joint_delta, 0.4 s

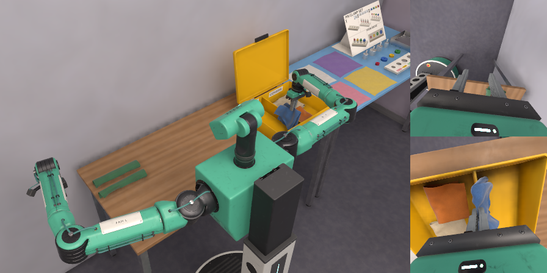R joints 86 93 -91 80 97 -87 -13, 423 -731 134, -1 11 -99, 1 99 11, 4. L joints 114 78 -111 92 95 -91 -78, 535 577 216, 1 0 -100, 100 -1 1, 49. Torso joints 617. Base. Camera -662 728 1519, 59 -45 -67, -62 -79 -1

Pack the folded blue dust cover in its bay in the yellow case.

R469476478417533537432502 B500500500
